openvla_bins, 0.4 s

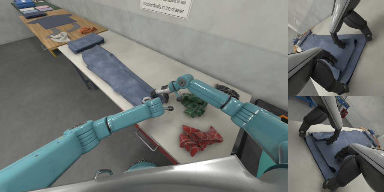R 105 25 673, 0 62 79, -93 -29 23, 75, tips 15 2 125, 22 92 125, 4 92 125. L 25 85 627, 0 62 79, 31 75 -59, 76, tips 15 -2 124, 21 -92 125, 4 -92 125. Base. Head -8 52. Camera 1389, 0 -62 -79

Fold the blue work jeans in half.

128 131 132 128 128 128 201 128 128 128 128 128 128 128 128 128 128 131 131 128 128 128 202 128 128 128 128 128 128 129 128 128 128 128 128 128 128
